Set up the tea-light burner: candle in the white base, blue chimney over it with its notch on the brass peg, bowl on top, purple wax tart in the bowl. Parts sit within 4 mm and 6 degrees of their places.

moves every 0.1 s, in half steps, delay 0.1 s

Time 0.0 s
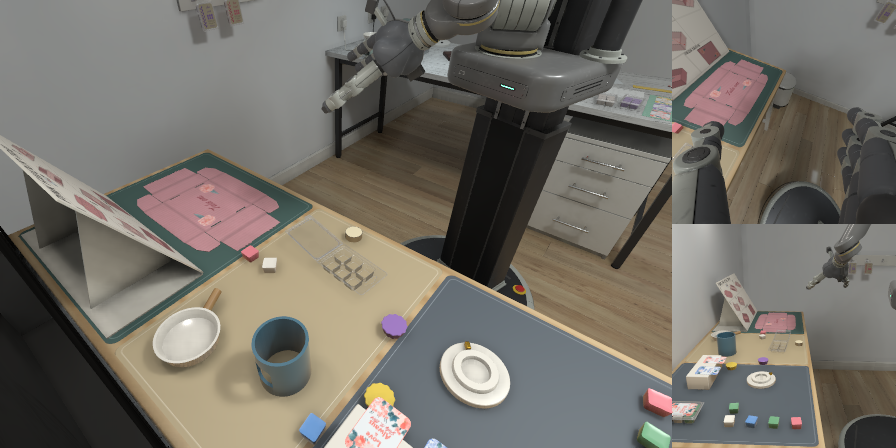C539 R507563447431561539538485591152t500408676i530590678m500590678r470590678e590436454

hold
Ri500503499r500503499
Ri500513494r500513494
Ri500520490r500520490
Ri500527483r500527483
Ri500521485r500521485
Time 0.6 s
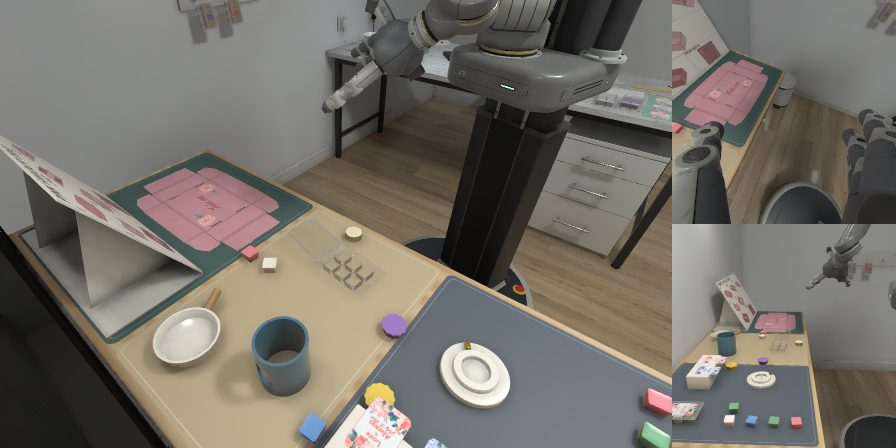C539 R507563447431561539538485591152t500407676i530610668m500590678r470610668e590436454

Ri500514489r500514489
Ri500507494r500507494
hold
hold
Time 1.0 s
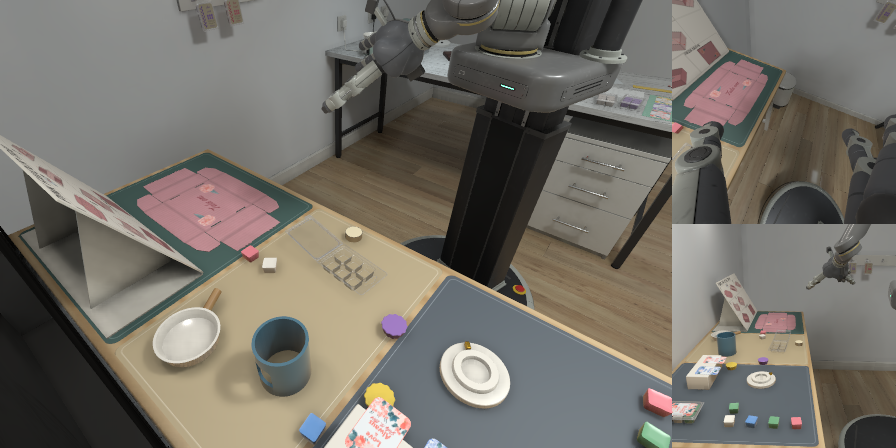C539 R507563447431561539538485591152t500407676i530624657m500590678r470624657e590436454

B502500506
B508500520
B515500538
B521501552
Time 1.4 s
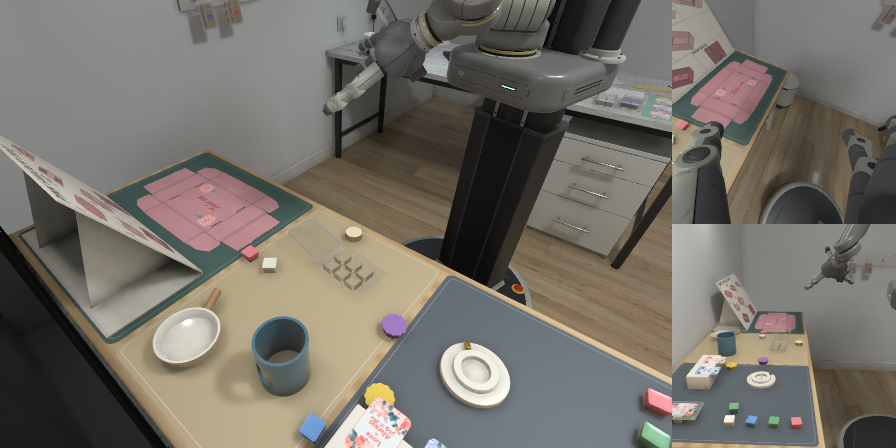C539 R507563439429561535533485593152t500407676i530624657m500590678r470624657e589436451

R500500496 B524501559
B524501558
B520501551
B515501538
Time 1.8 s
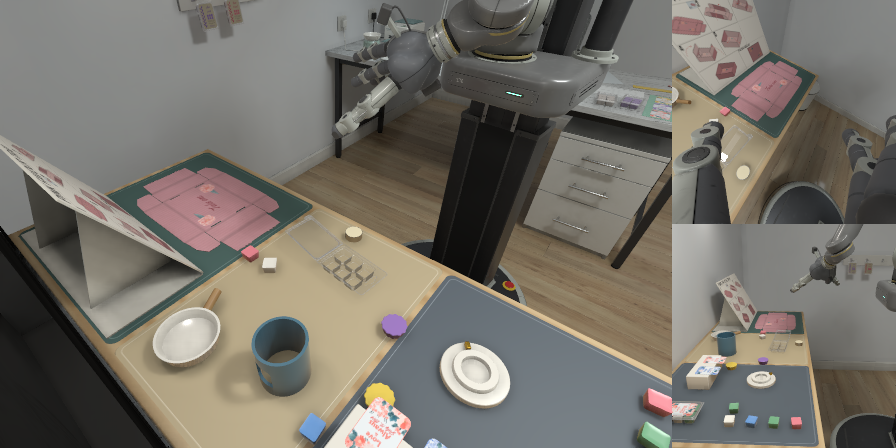C539 R509564415424561523517485597152t500407676i530624657m500590678r470624657e588436441

B507500518
R499500503
R498500505
hold
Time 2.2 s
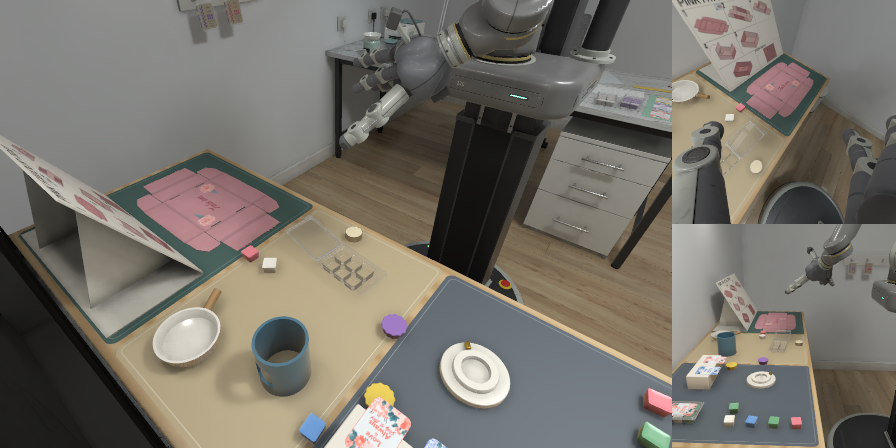C539 R510563411423560520513485598152t500407676i530624657m500590678r470624657e588436439

hold
R499504498492506502500t500502500m500499500
R500506500483512502500t500510500m500490500
R499510498473520501500t500512500m500488500
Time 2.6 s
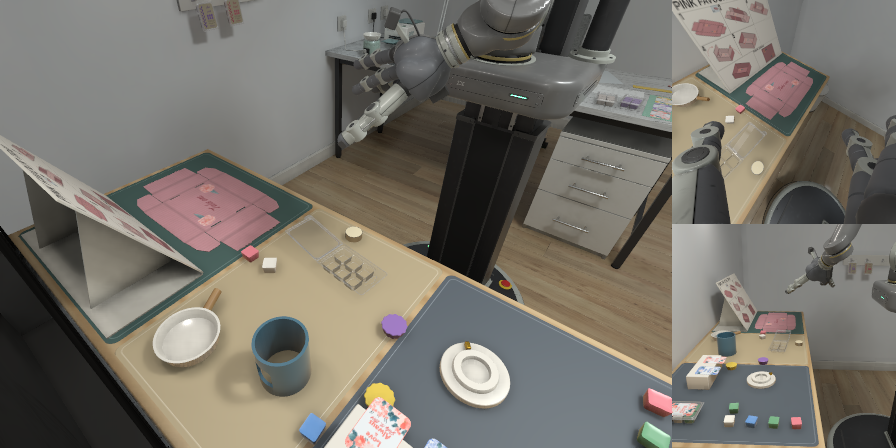C539 R510564411423561520518491598152t500411676i530624657m500587679r470624657e588436438

R501514497465526503500t500511499m500489499
R500516496459530504500t500509499m500490499
R500516496454532504500t500507500m500489500
R499516498454536504500t500506500m500488500
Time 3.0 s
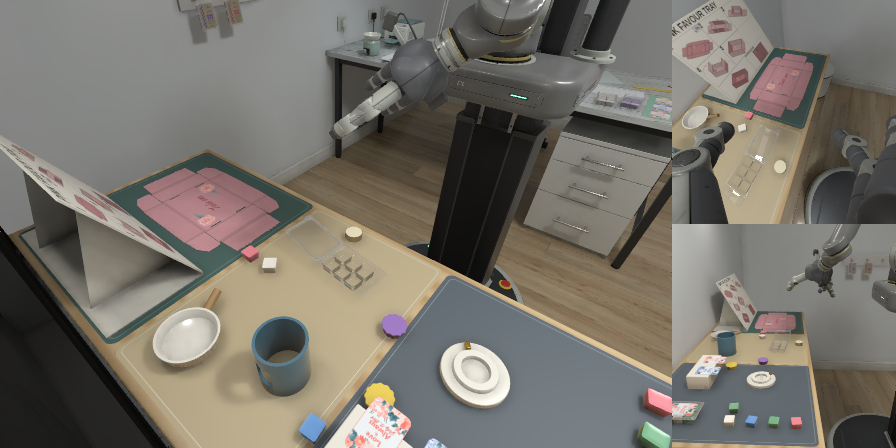C539 R510568410426565517539521590124t500424676i530624657m500571678r470624657e587436438

R499518498456536503500t500506500m500488500
R500518496455536501500t500507500m500488500
R501516497455536501500t500508500m500488500
R499516498456538503500t500508499m500488500
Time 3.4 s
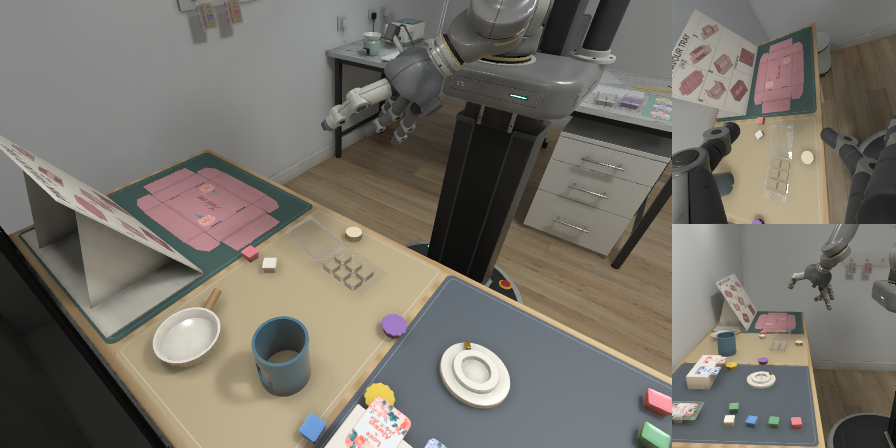C539 R510572409429569515561549563102t500431676i530624657m500556678r470624657e586437436

R501518497458538502500t500509499m500488500
R500518496457538500500t500509500m500488500
R499518498457538500500t500510500m500495500
R499518498459538499500t500510500m500495500
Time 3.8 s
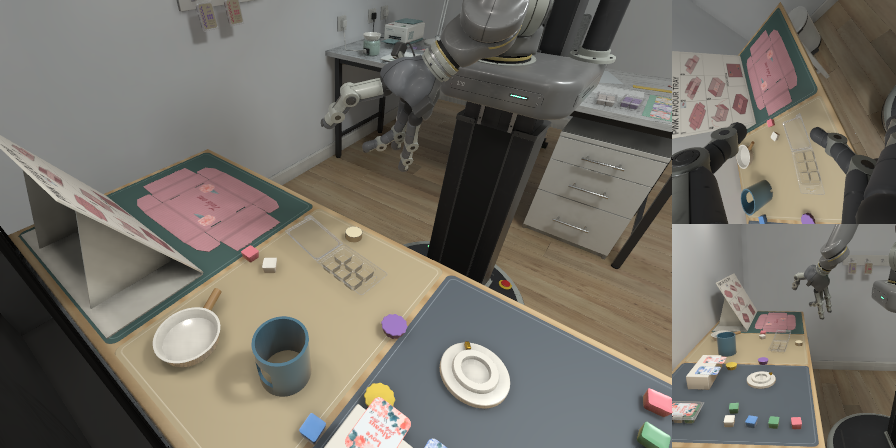C539 R510576409432572512573564524079t500441676i530624657m500543678r470624657e584437435

R501516497459540499500t500510500m500496500
R501516497459540499500t500511500
R501518497461540499500t500512500
R500518496461540499500t500505500i500498502m500490499r500498502
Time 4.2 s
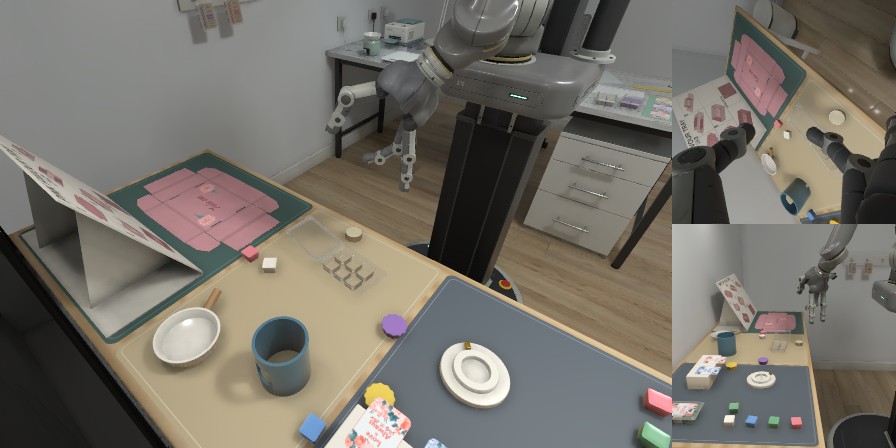C539 R510580408436576510574564480063t500453676i530624657m500540678r470624657e583438433

R498518496461542499500t500502500i500501500m500499500r500501500
R499518498461542499500t500504499i500500501m500496499r500500501
R501516497462542498500t500503500i500500499m500504500r500500499
R502516499462544498500
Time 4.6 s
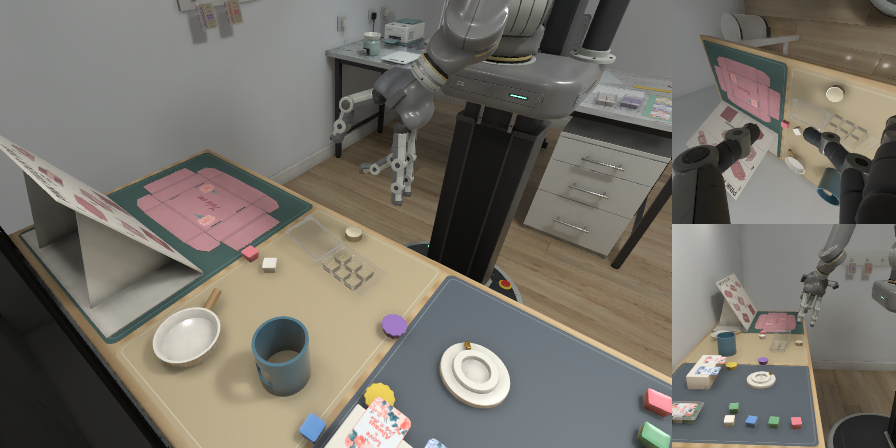C539 R510584407440579507561552440055t500457676i530623658m500536677r470623658e581439431

R501518497462544498500i500501499r500501499
R501518497463544495500
R499518498463544495500
R499518498464544497500
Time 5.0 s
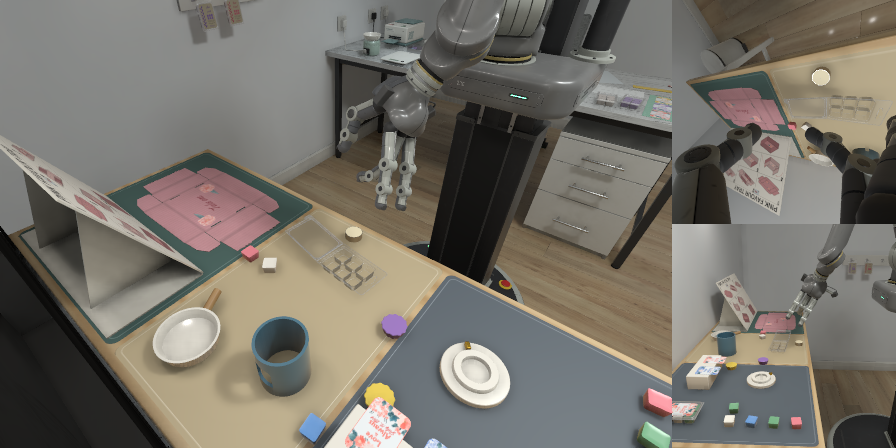C539 R510588406444582504536529412057t500458676i530625657m500539678r470625657e578440430

R501518497466544496500
R501516497465546494500
R499518498465546494500
R499518498465546494500
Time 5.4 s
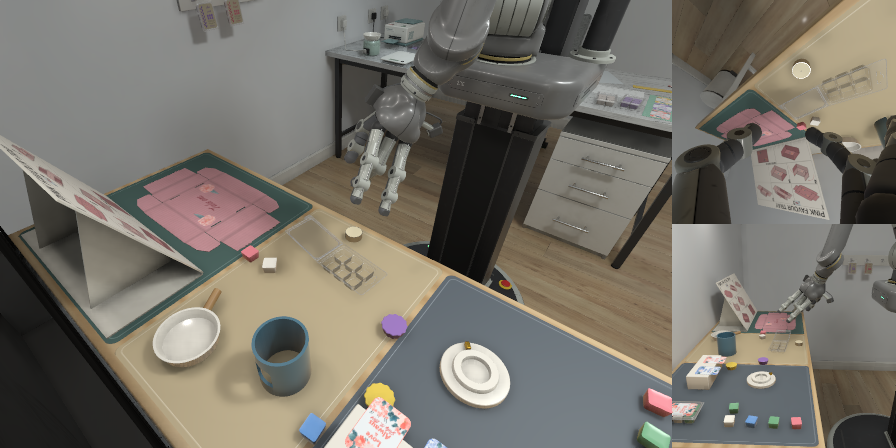C539 R510592406447585501504503400057t500458676i530625657m500539678r470625657e575441428

R501518497467546493500
R501516497468548492500
R499516498468548492500
R498518496468548492500
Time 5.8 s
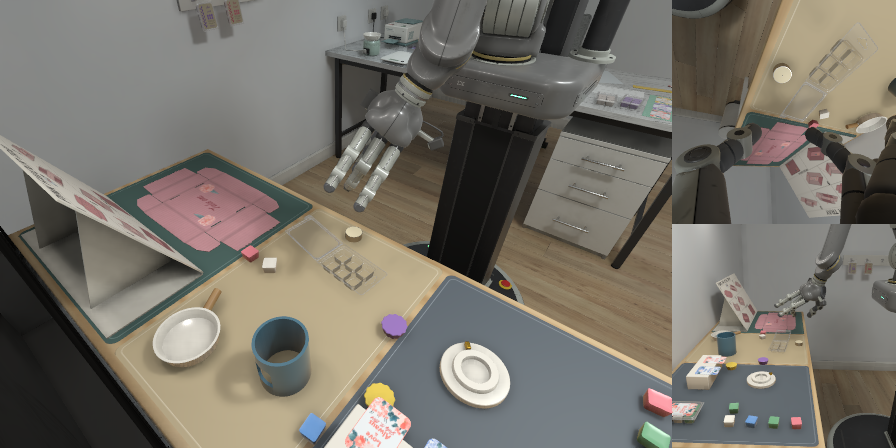C539 R510596405452588498467480408057t500458676i530625657m500539678r470625657e569442428

R498518496468548492500
R501518497468548492500
R501518497470548491500e470506507
R499518498472548490500e470508507
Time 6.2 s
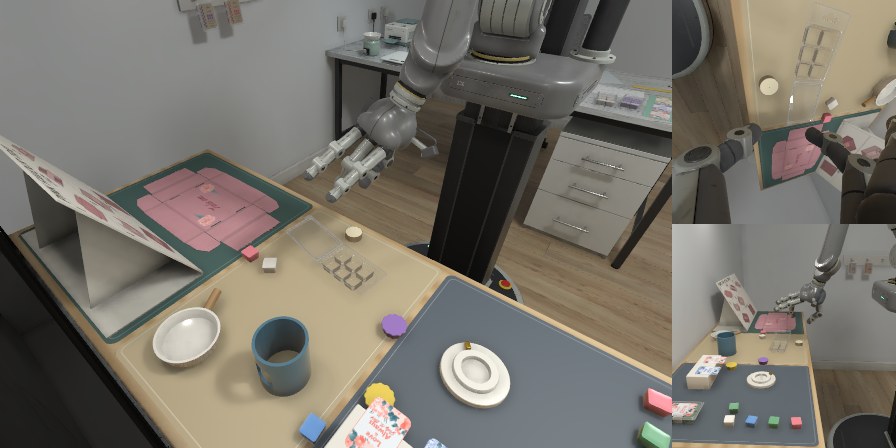C539 R511599404455589495439465429057t500458676i530625657m500539678r470625657e564443429

R500516496472548490500
R501516497471550488500
R499518498471550488500
R499518498474550489500
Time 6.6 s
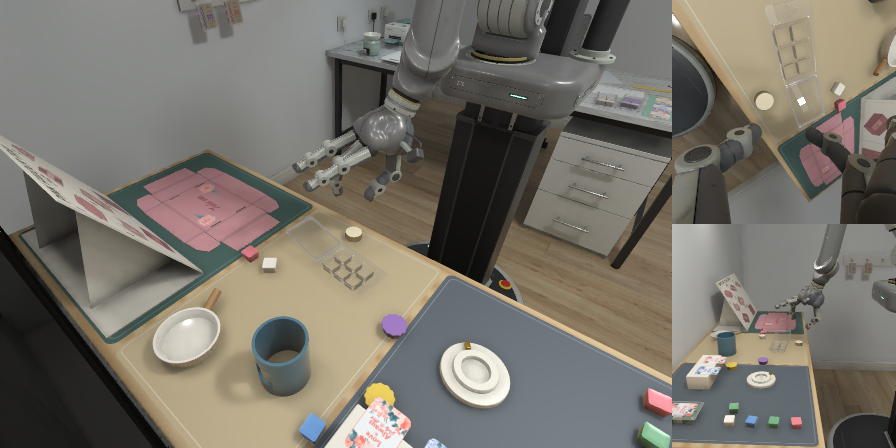C539 R511604404460591491413460470057t500458676i530625657m500539678r470625657e554446433

R501518497474550489500
R501518497475550486500
R499518498475550486500e458514523
R499516498478544489500e460516524
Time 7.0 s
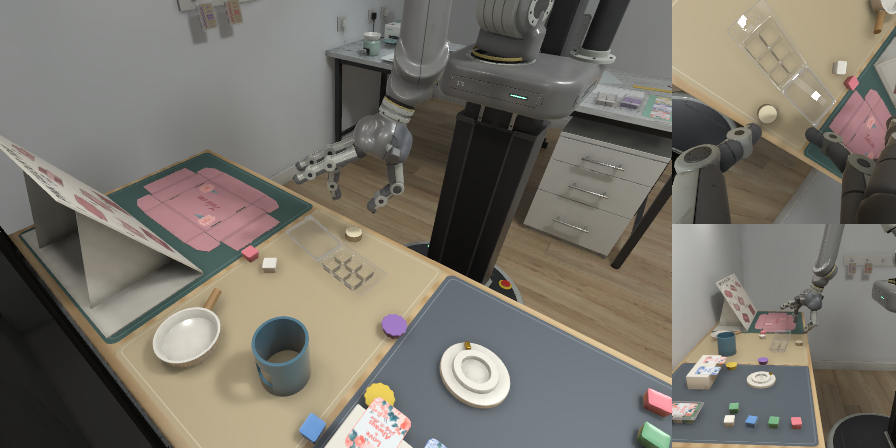C539 R511608403465593488407467513057t500458676i530625657m500539678r470625657e544449438

R501514497484536491500e452520537
R499514498484534491500e439526556
R498516501484536491500e428536573
R500516500484536491500e423546585
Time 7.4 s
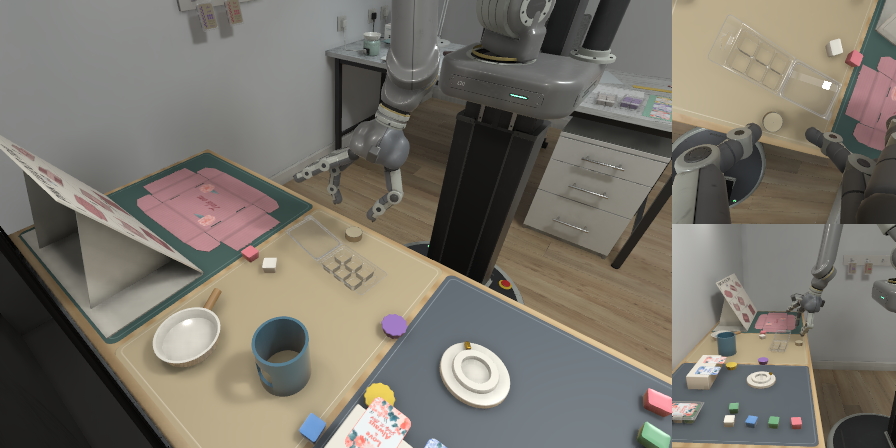C539 R511611403468594486413476543057t500458676i530625657m500539678r470625657e532455449

R499516498483538489500e420558596
R499518498482540487500e417576608
R498518501483540489500e423592614
R498514501485534490500e441588598
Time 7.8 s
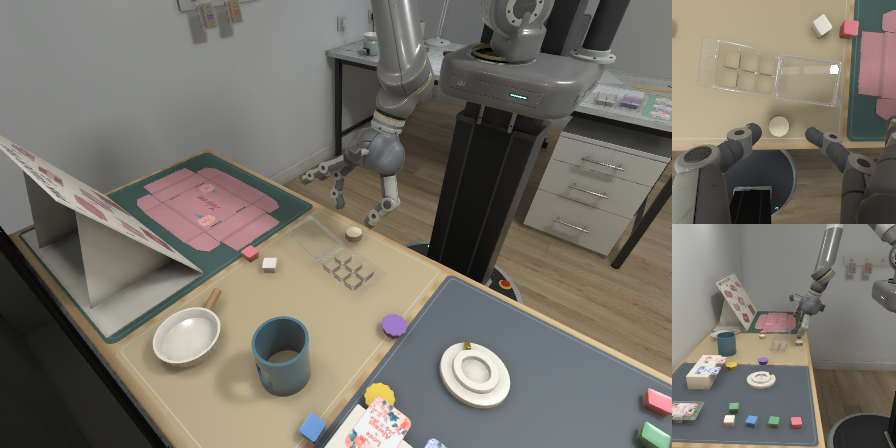C539 R511615402471594484429490569057t500458676i530625657m500539678r470625657e514471471

R500514500489526492500e459574572
R502518499494514497500e470558541
R502520499e479542520
R500512500
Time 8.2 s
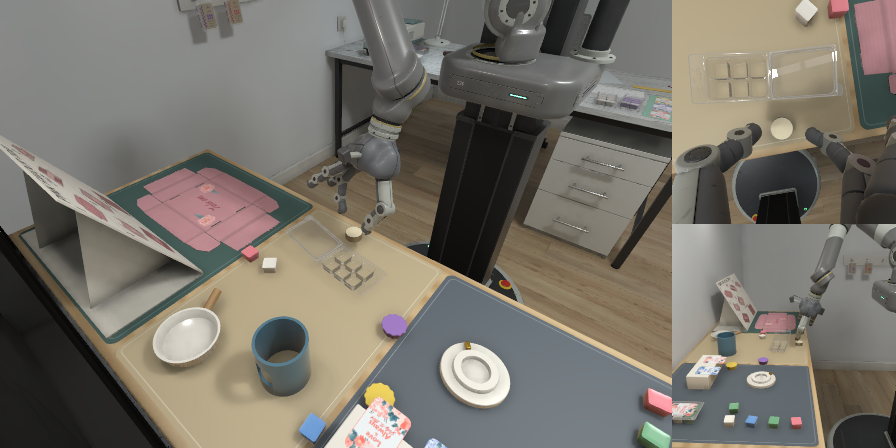C539 R511619402473595482438497578057t500458676i530625657m500539678r470624657e507484481

R500504500500500500500
hold
hold
R500508500m500501500
R502514499m500500501
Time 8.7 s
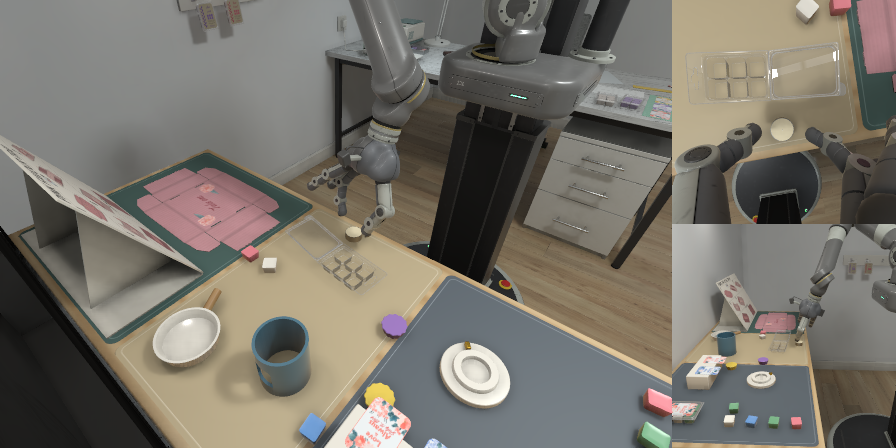C539 R511619402473595482438497578057t500458676i530625657m500539678r470624657e507485481

R502520499t500503500i500498502m500495500r500498502e487528505
R500522500i500501500m500497500r500501500e484534509
R501520502i500500501m500497500r500500501e487534509
R500518500t500506499i500496503m500493499r500496503e488532511
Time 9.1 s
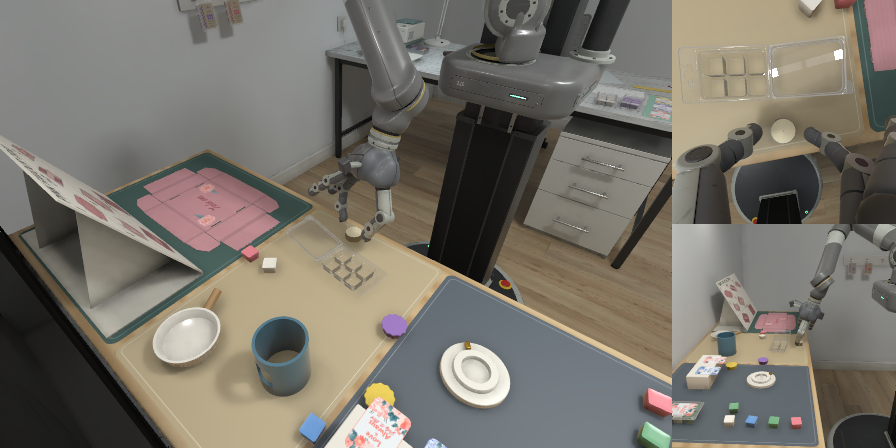C539 R511624402473595482438497578053t500460676i530625657m500536678r470625657e504491482

R502516499t500505500i500500499m500495500r500500499e490532510
R500512500t500505500i500502498m500495500r500502498e491526509
Rt500504500m500496500
Rt500505500m500496500
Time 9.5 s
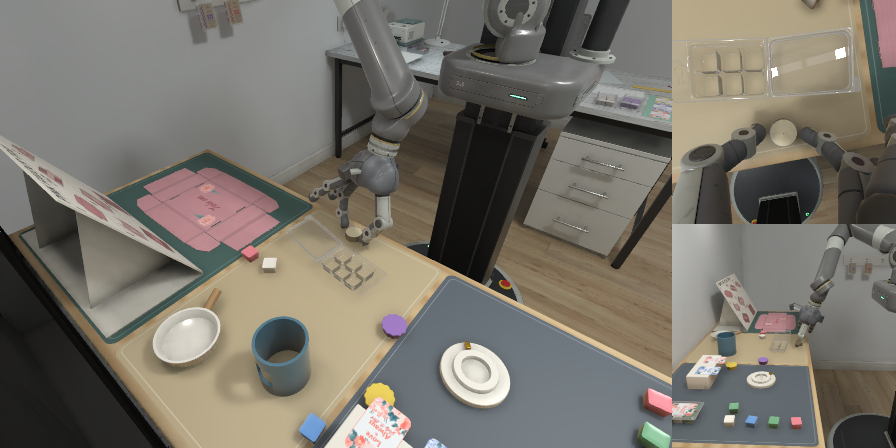C539 R511627402473595482438497578042t500465676i530624657m500531678r470624657e502497484

Rt500505500m500496500
Rt500504500m500496500
Rt500501500m500500501
Rt500502499i500499502m500496499r500499502
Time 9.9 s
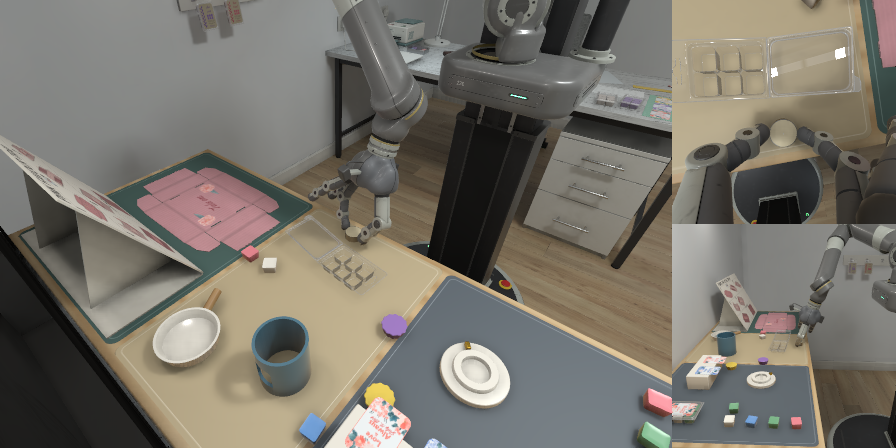C539 R511627402473595482438497578035t500469676i530625656m500528678r470625656e502497484

Rt500505498i500495505m500492497r500495505
Rt500507498i500493506m500488496r500493506
Ri500491507r500491507
Ri500492506r500492506
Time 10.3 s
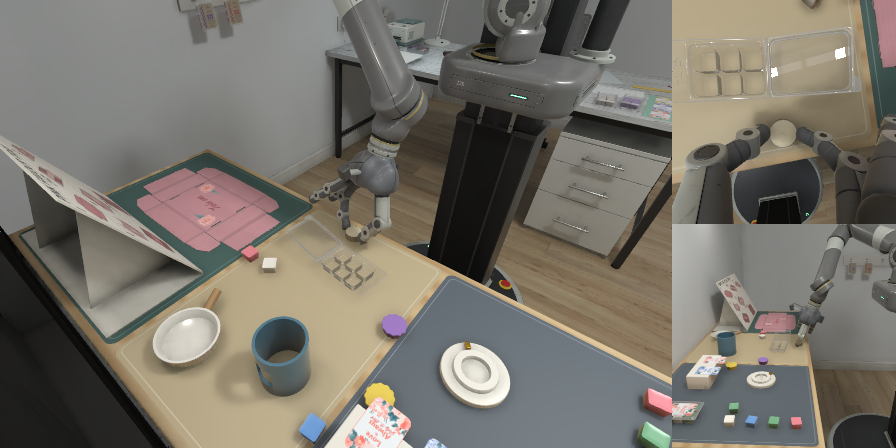C539 R511627402473595482438497578033t500470675i530618663m500526677r470618663e502497484

Rt500507498i500492506r500492506
Ri500492505r500492505
R500498500i500492505r500492505
R500488500i500492505r500492505e503498510
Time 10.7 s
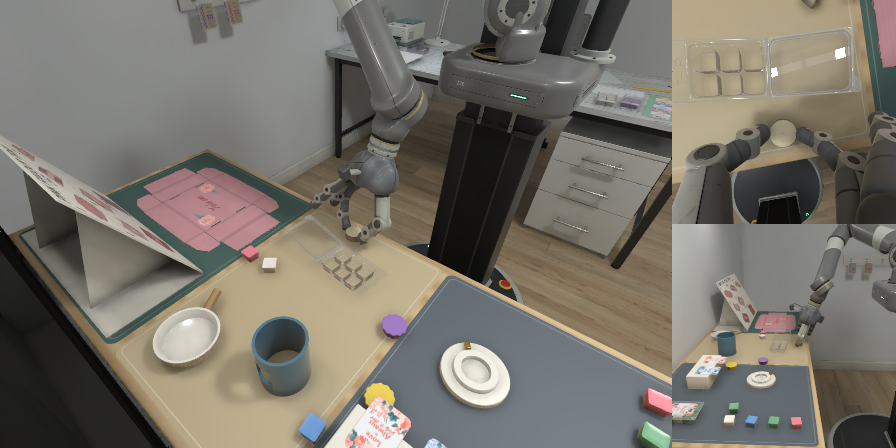C539 R511627402473595482438497578033t500470675i530608670m500526677r470608670e502497484

R502474499i500492505r500492505e505498522
R508458493i500492504r500492504e506500528
R517446484501498502500e504502525
R535448460501490502500e498496488
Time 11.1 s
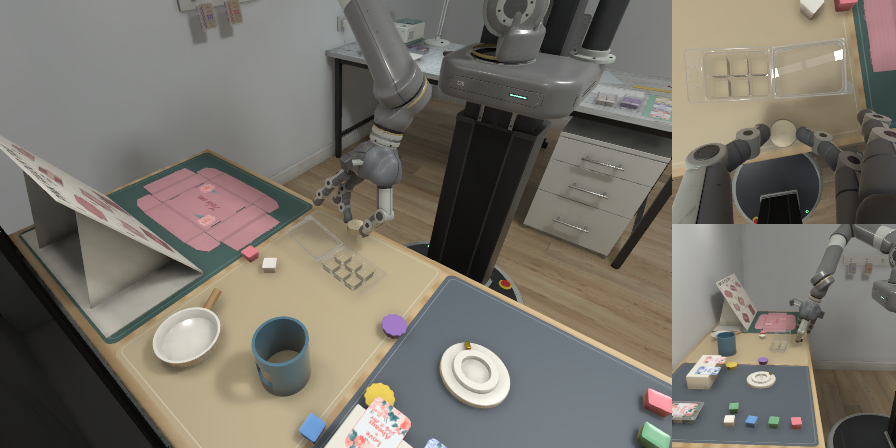C539 R513618400473594482437497578033t500470675i530599675m500526677r470598675e503496489

R555458434500480500500i500496502r500496502
R563474414500474500500
R562488405499470498500
R557494399499468498500
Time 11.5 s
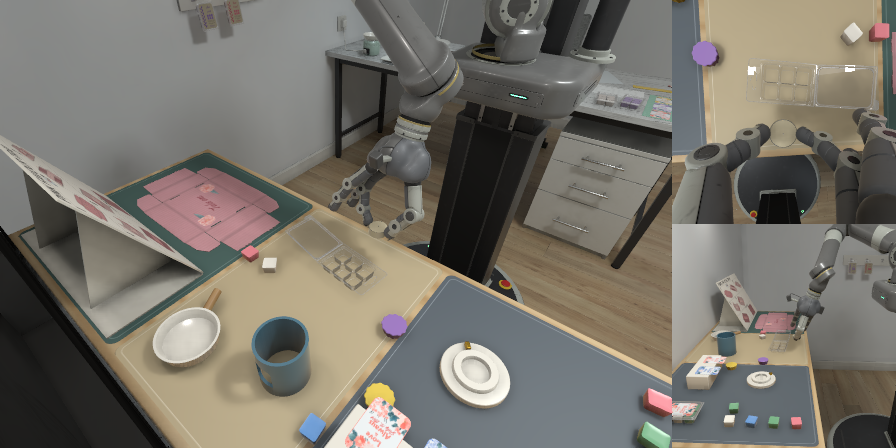C539 R526612383476594477424497565033t500470675i530595676m500526677r470595676e501496473

R549498396500468500500
R546502391500466500500
R544502392499464498500
R545500394499464498500
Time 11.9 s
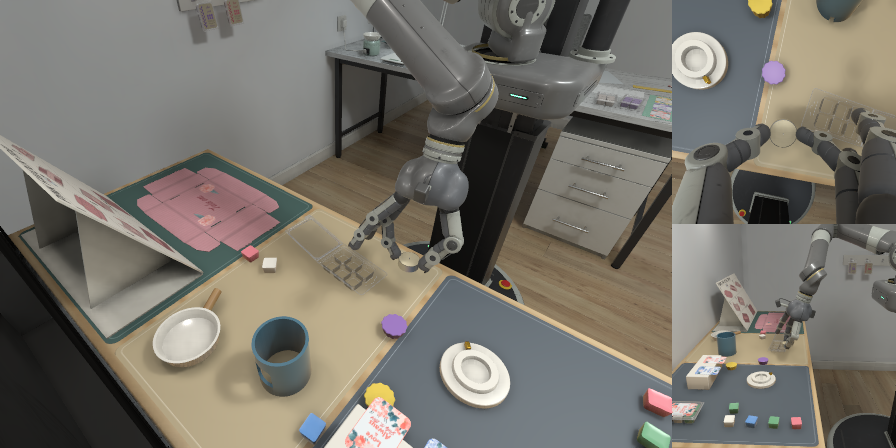C539 R536612360483595473410497543033t500470675i530595677m500526677r470595677e501499451

R548498395497464499500
R550498394497466499500
R549500396498466501500
R544504401498466501500
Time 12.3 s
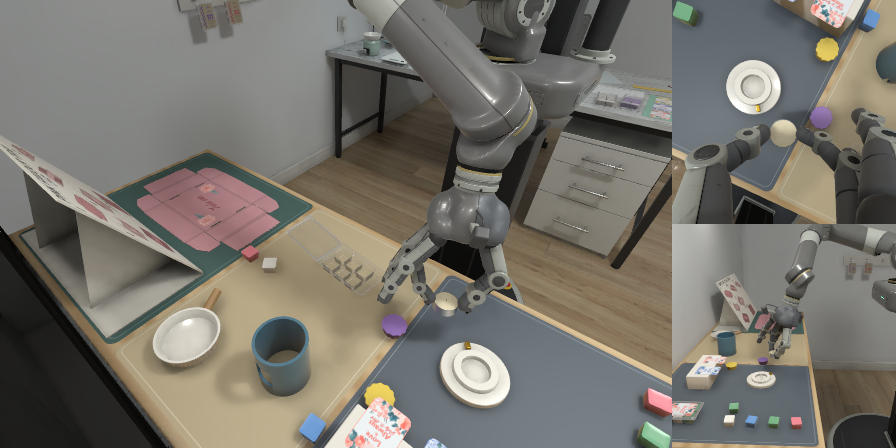C539 R548612336491595469402497518033t500470675i530595677m500526677r470595677e505502432

R539510408499466498500
R527514436499470498500
R513518466497478499500
R502520487497488499500
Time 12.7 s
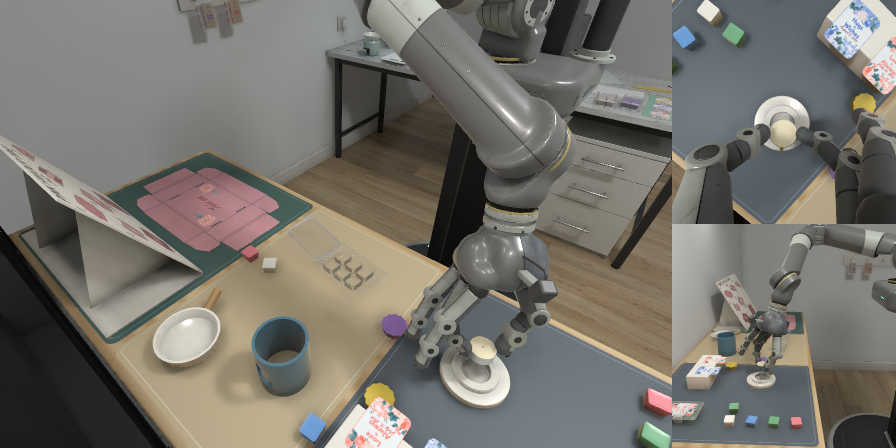C539 R554615321499595468400497496033t500470675i530595677m500526677r470595677e509507420

R499522498498494501500
R498516501
hold
hold
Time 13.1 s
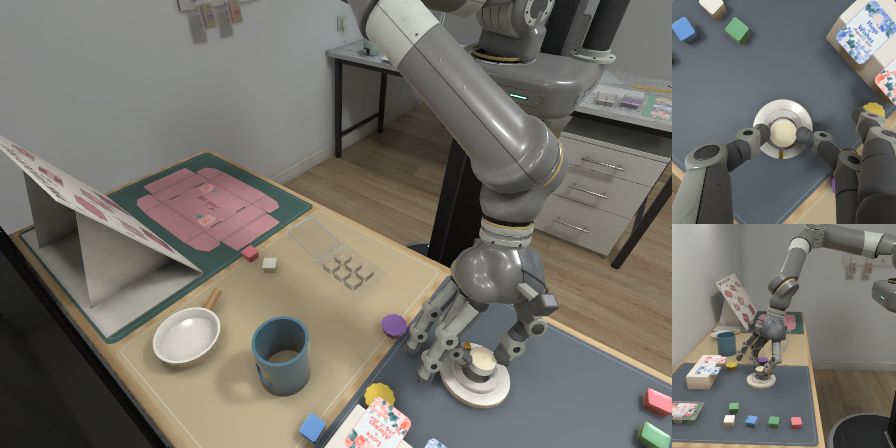C539 R554618321499594467400497493033t500470675i530595677m500526677r470595677e509509420

hold
hold
R500502500
R498506501
R498508501
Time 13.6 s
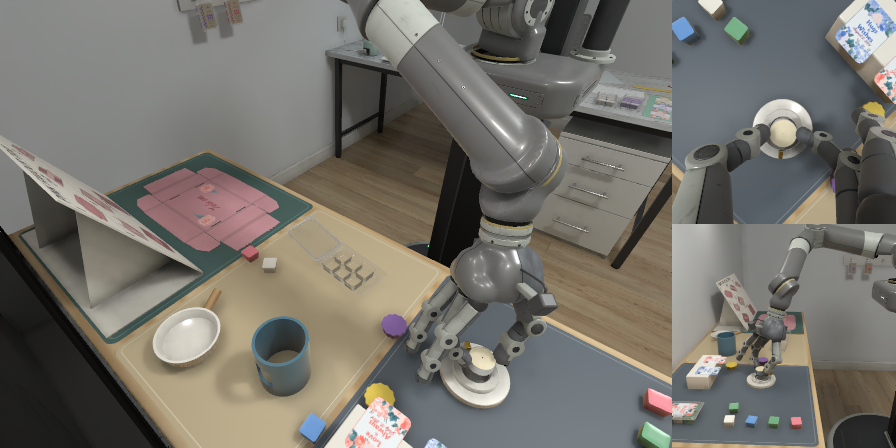C539 R554619321499594467400497493033t500470675i530595677m500526677r470595677e509509420

R499510503
R501510502502500499500
R500510500
R500510500
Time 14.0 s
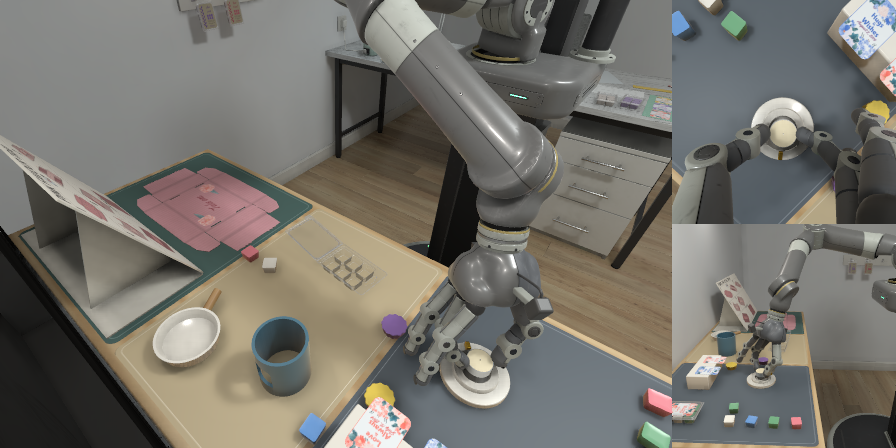C539 R554621321499595468400497493033t500470675i530595677m500526677r470595677e509510419

R500508500
R500506500
hold
R498502501
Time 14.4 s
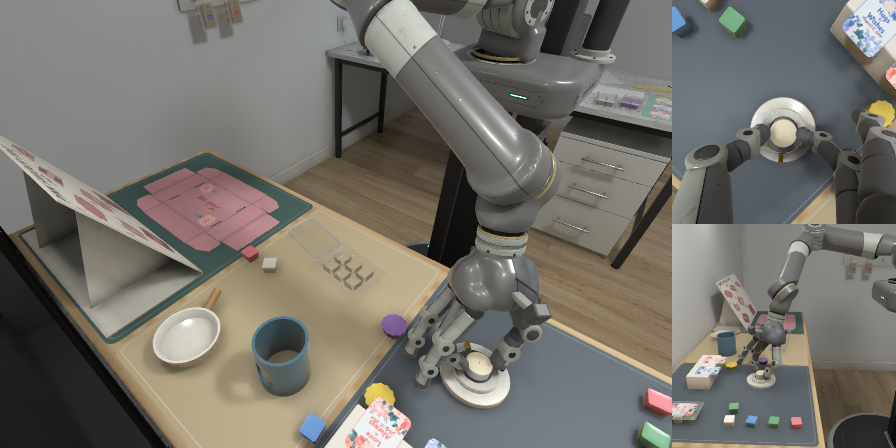C539 R554622321499595468400497493033t500470675i530595677m500526677r470595677e509511419

hold
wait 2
R500498500t500503500m500494499
Rt500501500m500499500
R500498500t500499500m500501500
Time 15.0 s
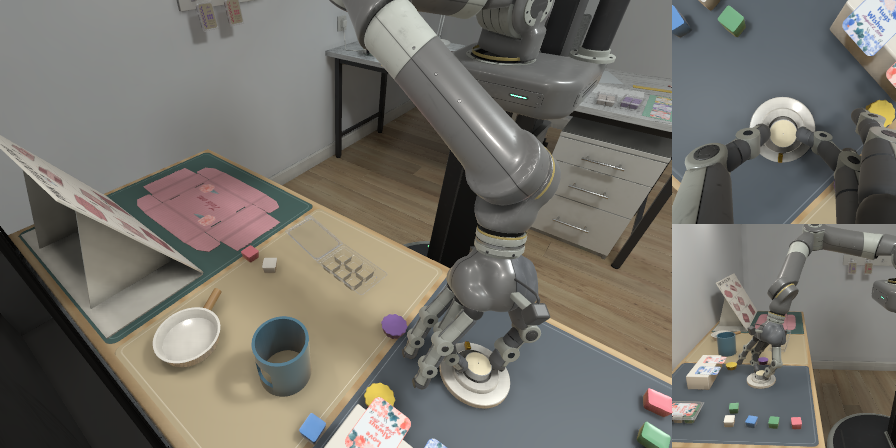C539 R554622321499595468400497493033t500470675i530595677m500526677r470595677e509511419

Rt500497500m500503500
Rt500496500m500504500
Rt500494500i500509496m500507500r500509496
Rt500496500i500517491r500517491
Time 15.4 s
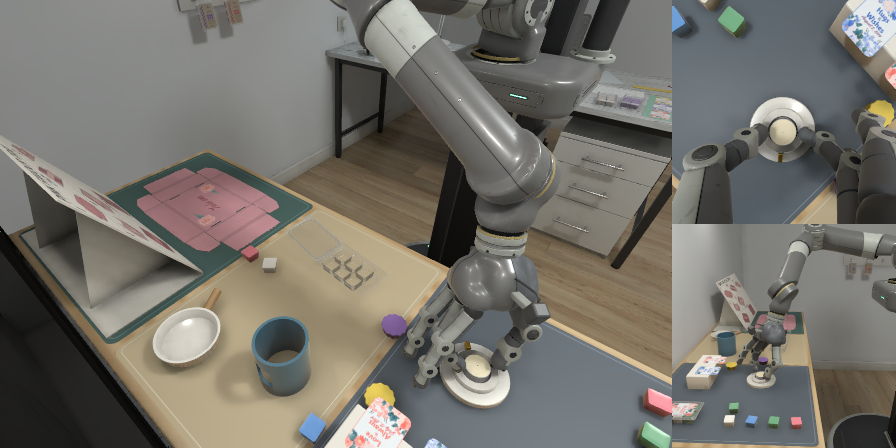C539 R554622321499595468400497493042t500466676i530597676m500531678r470597676e509511419

Rt500497500i500517490r500517490
Ri500514491r500514491
Ri500512491m500501500r500512491
R500498500t500496500i500510492m500504500r500510492
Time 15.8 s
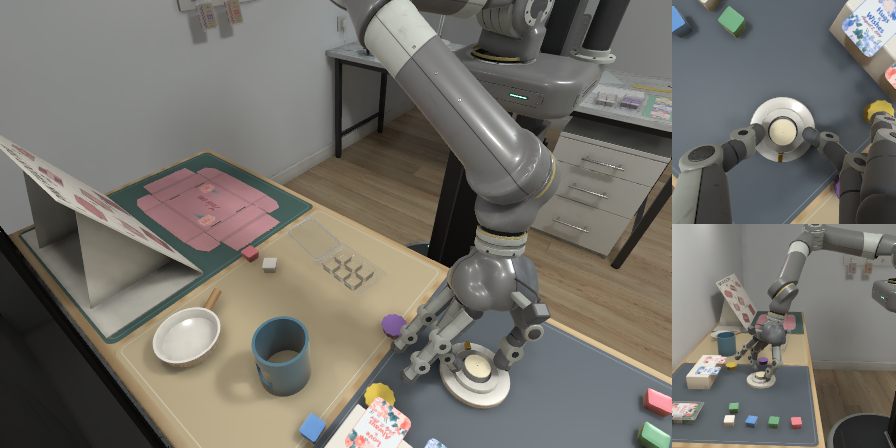C539 R554622321499595468400497493049t500463676i530617664m500535678r470617664e509511419

R500486500t500487500m500513500
R500472500500502500500t500480500i500505496m500520500r500505496
R498468501500506500500t500478500i500505496m500521500r500505496
R491468500500510500500
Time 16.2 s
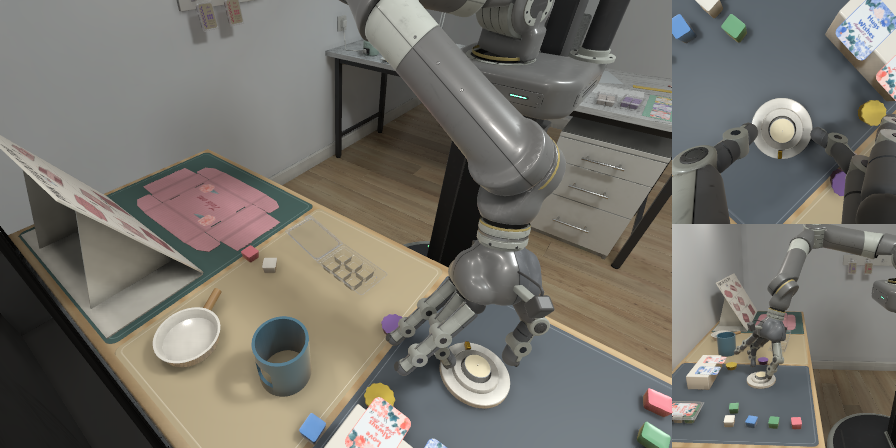C539 R553617321499595468400497495084t500446676i530623659m500553678r470623659e509508420

R467466502498520501500
R438464504497530499500i500502498r500502498
R412462505497536499500e486484537
R395464504498536501500e486488537
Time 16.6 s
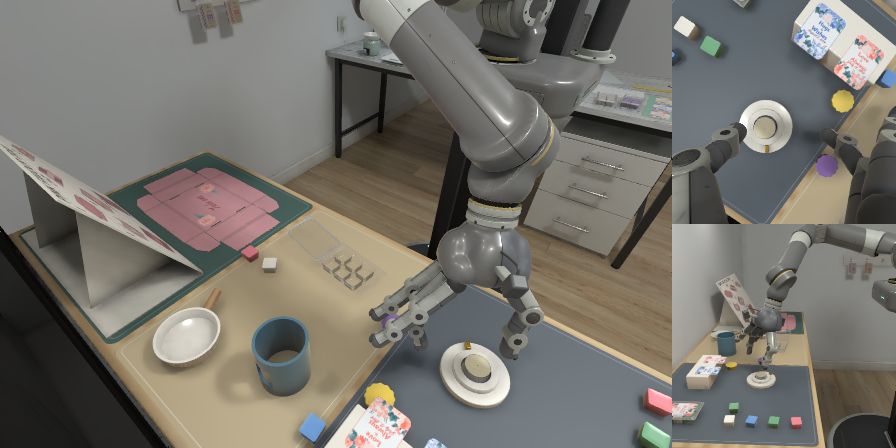C539 R541609322492594467401497516098t500438676i530623659m500560678r470623659e508503426

R390466503498536501500
R390466503498538501500
R392470502498538501500
R392474502498538501500
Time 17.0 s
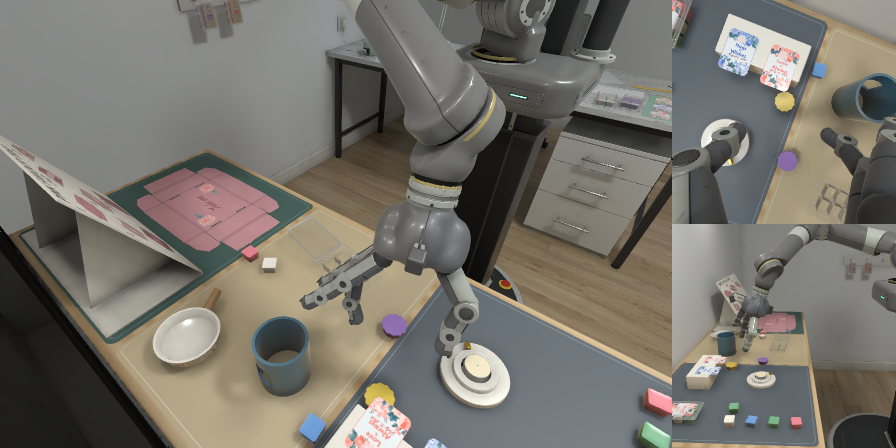C539 R516602323483594470410498543099t500438676i530623659m500560678r470623659e506500432

R389478501499538503500e497500511
R387480502499536503500
R392484502497536504500
R402488500497534504500
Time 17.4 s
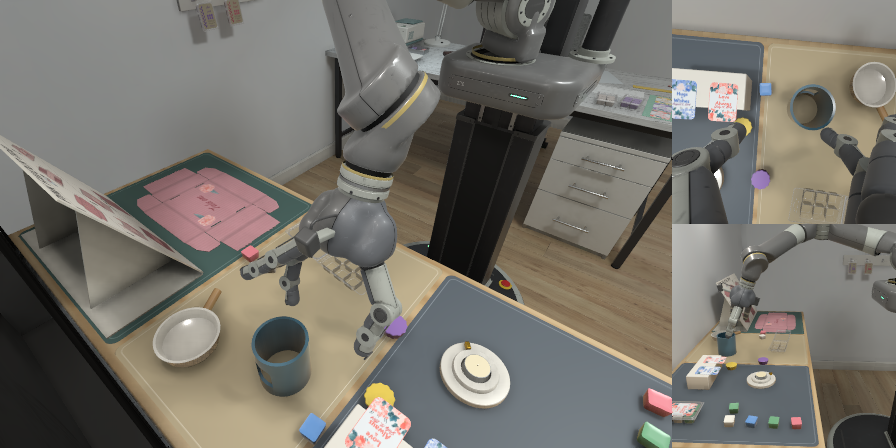C539 R492598323474593475426498567099t500438676i530623659m500560678r470623659e505500433

R436500498499528503500
R468512499499522503500
R488520499499512503500
R497520499
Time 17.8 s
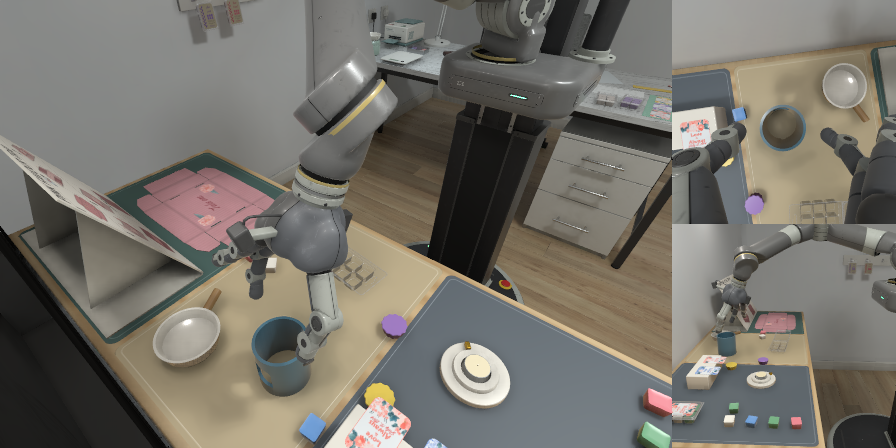C539 R482600323469593479438497578099t500438676i530623659m500560678r470623659e506502430

R500514500
hold
hold
R500498500500502500500
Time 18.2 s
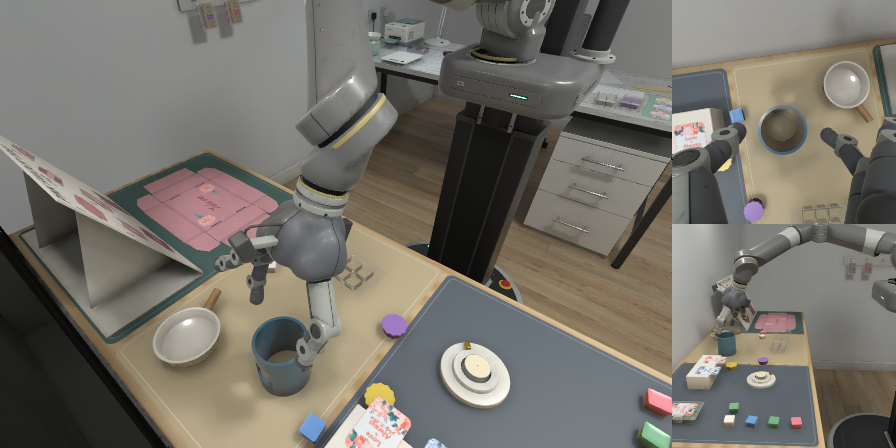C539 R482602323469593479438497578099t500438676i530623659m500560678r470623659e506503430

Re497506504
R500500500
hold
R500500500
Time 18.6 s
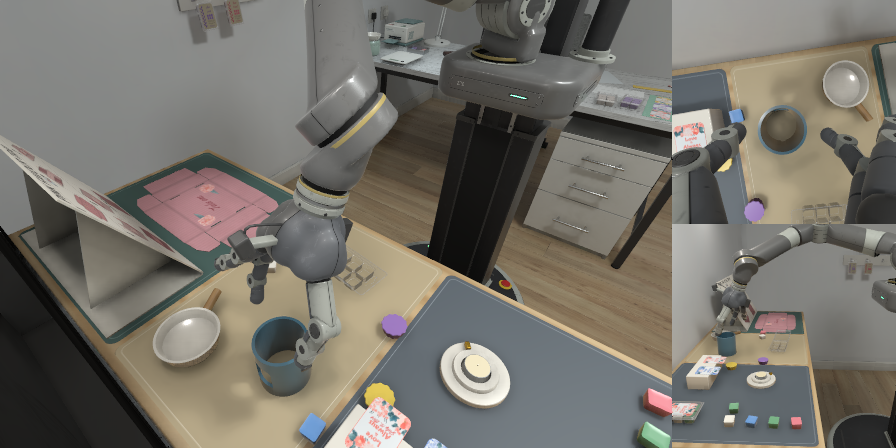C539 R482602323469593479438497579099t500438676i530623659m500560678r470623659e505504430

hold
R500504500
R500512500500498500500
R500520500
R500526500
